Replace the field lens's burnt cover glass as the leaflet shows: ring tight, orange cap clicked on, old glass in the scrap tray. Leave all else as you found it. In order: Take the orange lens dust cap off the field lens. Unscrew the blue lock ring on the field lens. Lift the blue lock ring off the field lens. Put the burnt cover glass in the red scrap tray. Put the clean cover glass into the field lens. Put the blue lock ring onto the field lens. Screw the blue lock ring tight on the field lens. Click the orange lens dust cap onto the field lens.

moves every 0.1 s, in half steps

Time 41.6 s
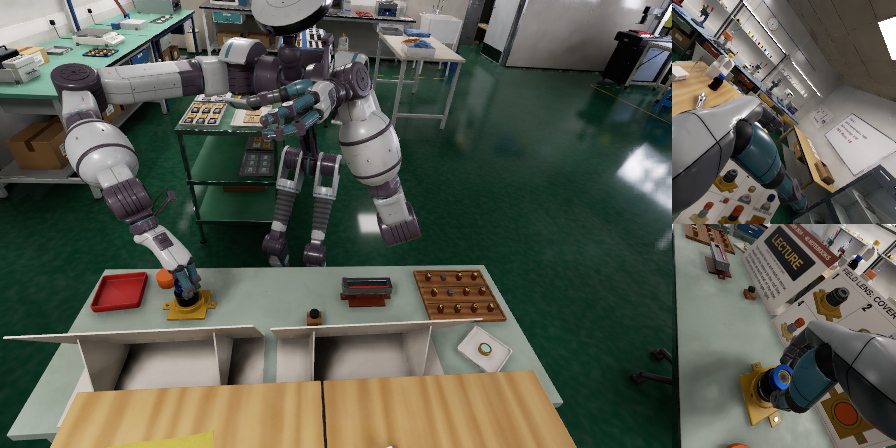C539 R410683405500600501572501431050t521523654i530593655m506593654e322594505 L470563407408516463464506593119t521513652i530370654m506370654e559661453

R500502503499552498500e493490510
R500500500498554501500e488526517
R498500501498560501500e489562518
R497498500498566501500e495580514
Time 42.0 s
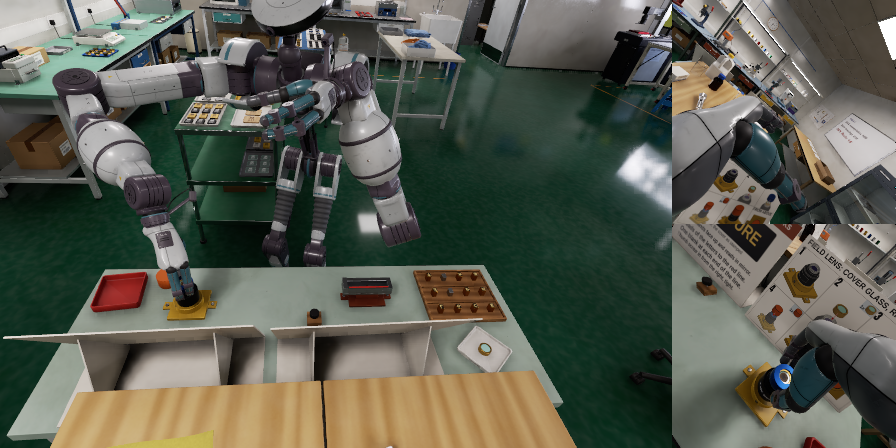C539 R410683405501600501538501408050t521523654i530593655m506593654e321598508 L470563407409516463464506593119t521513652i530370654m506370654e559661453

R497500500498568501500e504582505
R499500498497576502500
R500500497497584502500
R502500499500592503500
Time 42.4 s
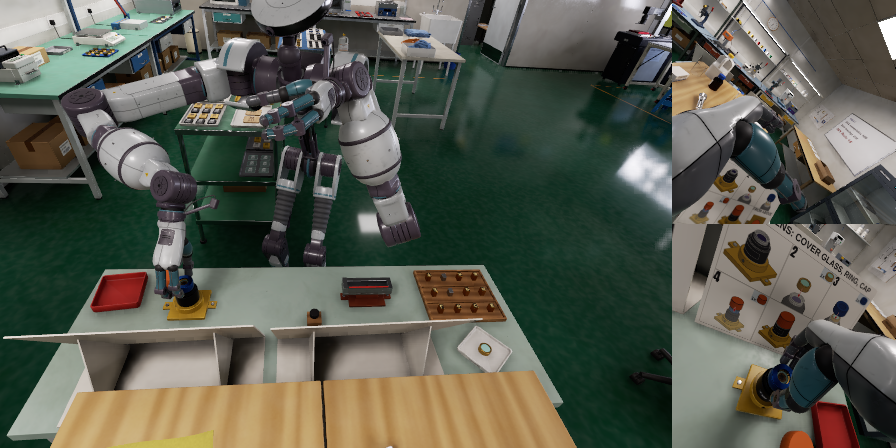C539 R410683405502600500482500402050t521523654i530593655m506593654e323611506 L470563407409516463463506593119t521513652i530370654m506370654e559661453

R500502500501602504500e560528430
R500500500501610504500t500503500i500497500m500498501
R500500500501614504500t500505500i500494500m500496501e584532416
R501502502504602505500t500501500i500494500m500495500
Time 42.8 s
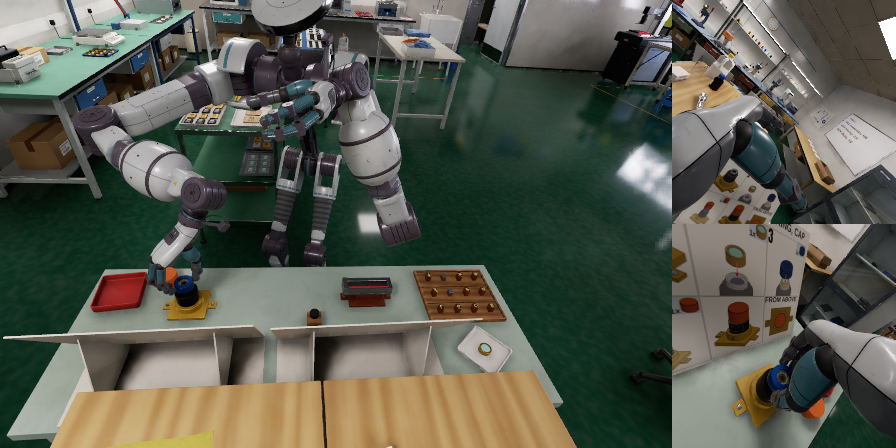C539 R410683405502600499417501444046t520523654i530589655m506591655e336618492 L470563407409516463463506593119t521514652i530370654m506370654e559661453

R503500500502560506500i500494500m500494500
Ri500494500m500494500
Ri500499500m500495500
R498500501501486502500m500494500
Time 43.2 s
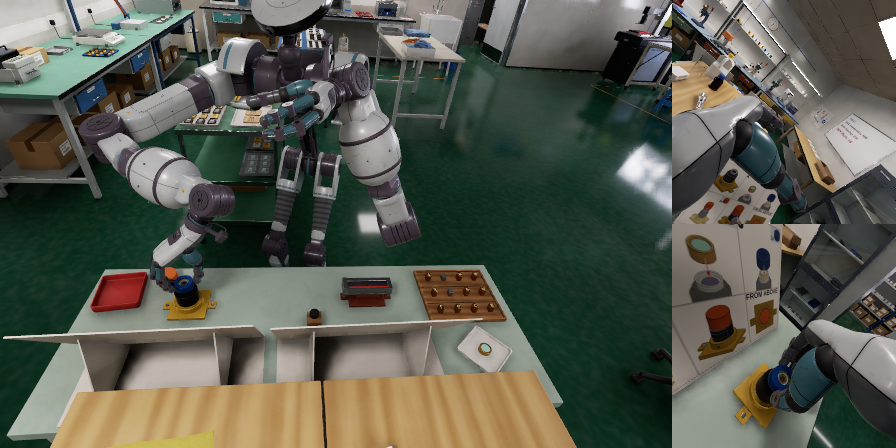C539 R410683405500600499410500457043t521522654i530587655m506584655e343621486 L470563407409516463463506593119t521514652i530370654m506370654e559661453

R500500500500444500500m500494500e459472531
R500500500500406500500t501508499i500493499m500499499
R501500502499390498500t501517497i500487497m500497498e420462576
R501500502500388497500t502525495i500483496m500494497
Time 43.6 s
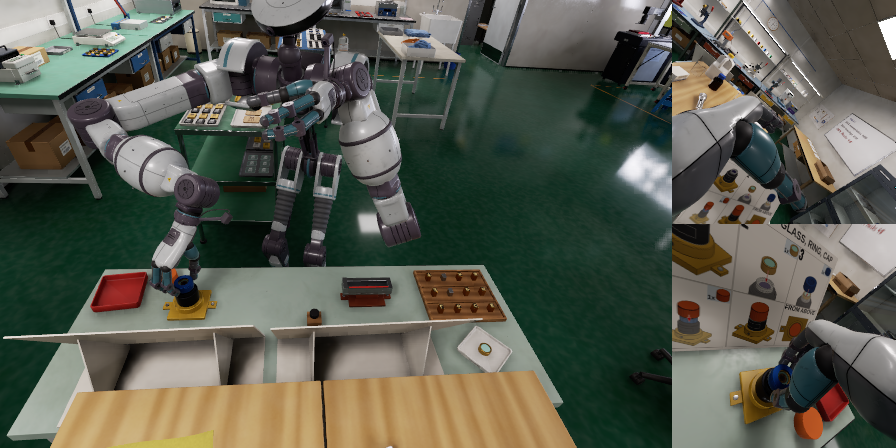C539 R410683405499600500446500416040t522524653i530586655m506583655e332615496 L470563407408516463464506593119t521513652i530370654m506370654e559661453

R501498502499394496500t501525494i500482495m500492497e435472577
R501498502499402496500
R501498502499412496500i499482495e463472548
R502498503501424494500e476460528
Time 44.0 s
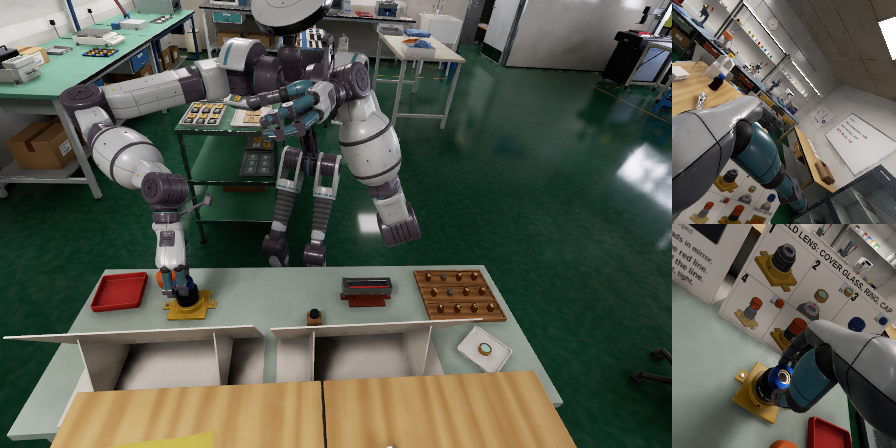C539 R410683405498600500521500402038t521526653i530586655m505582654e322609508 L470563407409516463464506593119t521513652i530370654m506370654e559661453

R502498503501432494500t502523495
R502498503502434496500e494470505
R501498504500438497500
R501498504500440497500
